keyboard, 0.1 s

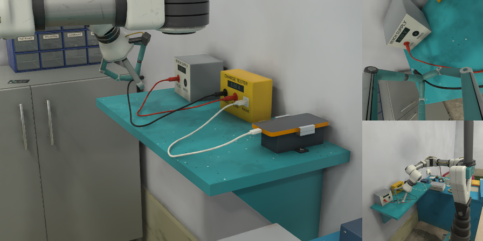R -117 324 1311, 27 75 60, -52 64 -56, 1, tips 0 -5 164, 6 2 168, -8 2 167. Camera 375, 0 31 95, 100 1 0

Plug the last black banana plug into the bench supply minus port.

> d5 f1 i1 e4 x1
